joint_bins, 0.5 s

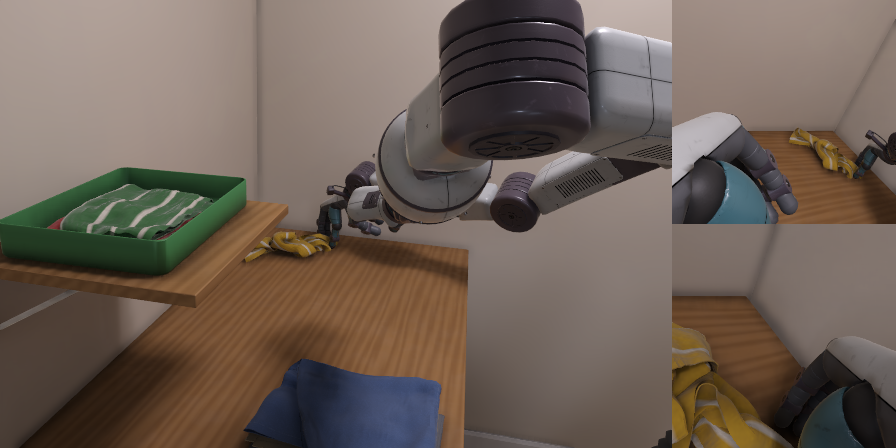R joints 56 31 -2 48 8 -57 41, 851 -672 22, 10 8 -99, 61 -79 0, 39, tips 21 28 153, 30 87 155, 6 89 154. L joints 119 36 -124 119 11 -22 152, 607 -114 288, -15 -75 -64, -98 18 2, 12, tips 21 -42 153, 30 -75 154, 6 -74 154. Torso joints 526. Base. Camera 468 974 669, 20 -92 -33, -97 -23 4

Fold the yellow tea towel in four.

125 128 129 133 128 126 130 52 128 132 128 128 122 128 128 124 129 128 128 128 128 128 128 128 26 128 128 128 128 128 128 128 128 128 128 128 128 128
